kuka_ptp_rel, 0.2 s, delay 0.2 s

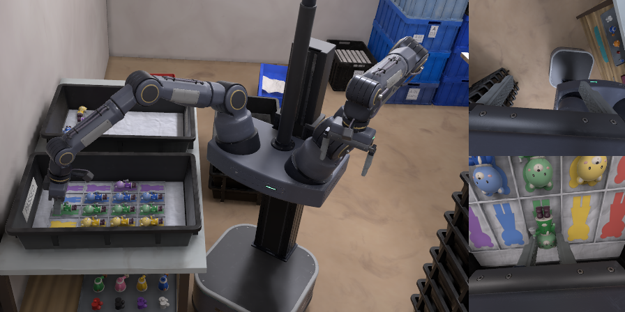R joints 20 64 -14 45 -12 57 -146, 622 -480 34, 8 -11 -99, 80 60 0, 30. L joints -17 -13 -11 103 -22 91 6, 301 301 375, 0 0 -100, 0 -100 0, 110. Torso joints 518. Base. Camera 1458 531 1184, -73 -35 -59, -50 86 9

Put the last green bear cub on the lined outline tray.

R: PTP_REL {A1 0.11, A2 0.24, A3 0.04, A4 -0.42, A5 0.03, A6 0.16, A7 -0.08}
R: GRIP(40.2)
